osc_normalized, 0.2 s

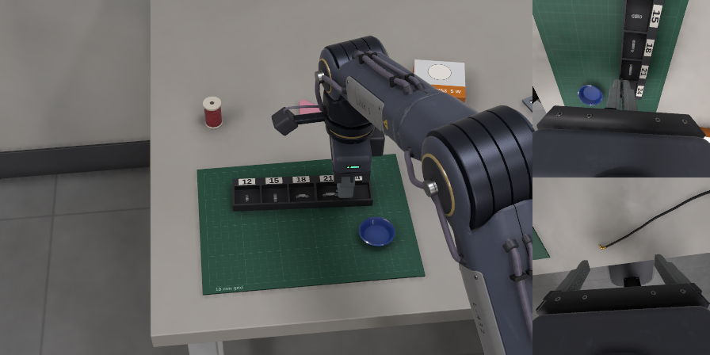R 442 60 133, 0 0 -100, 0 -100 0, 110. L 538 378 42, 0 0 -100, 100 0 0, 4. Camera -237 492 987, 64 0 -77, -3 -100 -2

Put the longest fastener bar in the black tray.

[0.000, 0.000, 0.000, 0.000, 0.000, 0.000, -1.00, 0.058, -0.078, -0.033, 0.001, 0.007, 0.015, 0.99]
